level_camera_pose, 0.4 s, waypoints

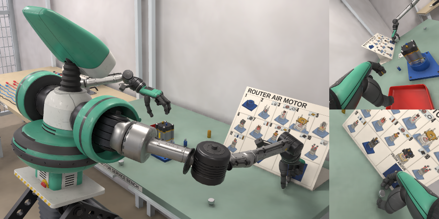R 437 700 1168, 0 100 -1, 47 1 88, 35, tips 15 22 124, 24 72 125, 6 72 125, -10 40 66, -22 39 59. L -22 601 1601, 32 94 -13, -86 34 38, 68, tips 15 -5 125, 24 -88 125, 6 -88 125, -10 -40 66, -22 -39 60. Base. Camera 722, 0 34 94, 100 -1 0
R609675542500600499547501588035t500500500i500500500m500500500r500500500l500500500 L494650650532594487414534538068t500500500i500500500m500500500r500500500l500500500 B500500500

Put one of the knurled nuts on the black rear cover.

R609676542500600499547501588025t500508500i500493500m500492500r500501500 Lt500501500
